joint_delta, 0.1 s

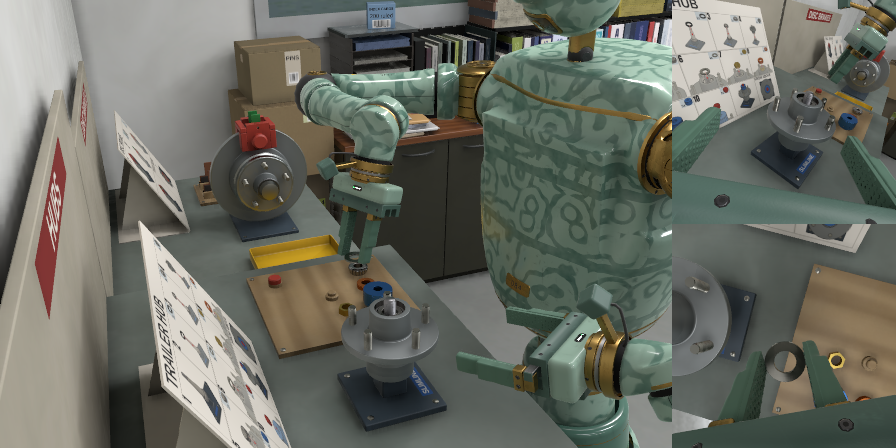R joints 96 35 -86 125 108 -106 -76, 425 -87 170, 29 10 -95, 34 -94 0, 35. L joints 2 42 18 119 -90 80 -77, 417 253 203, 39 -90 -18, -92 -40 0, 110. Torso joints 333. Base. Camera 862 765 664, -39 -82 -42, -90 44 -4

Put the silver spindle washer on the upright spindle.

R530408504432528495513497 L500500500500500500499500 B500500500
